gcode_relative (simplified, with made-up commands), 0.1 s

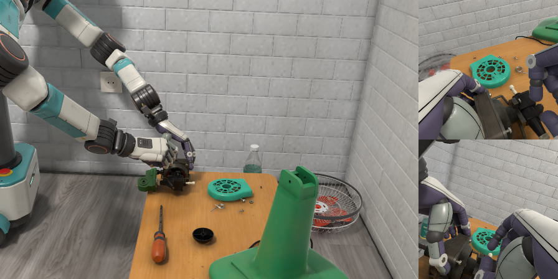R 563 -354 363, 41 34 -85, 91 -18 36, 0, tips 18 35 104, 19 60 104, 7 37 86, -8 31 78, -18 32 70. L 597 -305 331, -14 -45 -88, -98 16 7, 73, tips 13 -9 123, 21 -98 121, 4 -96 123, -12 -95 120, -28 -91 104. Camera 435 -1469 951, 20 89 -41, 98 -20 4

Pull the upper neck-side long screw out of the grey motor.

T1 G91 G1 X0.2 Y1.9 Z-2.4 A0.0 B0.0 C0.0 S1.7
T1 M100 (thumb) -0.2 3.3 -0.4
T1 M100 (index) 0.3 -1.7 -0.4
T2 G91 G1 X0.0 Y0.0 Z0.0 A0.0 B0.0 C0.0 S58.2
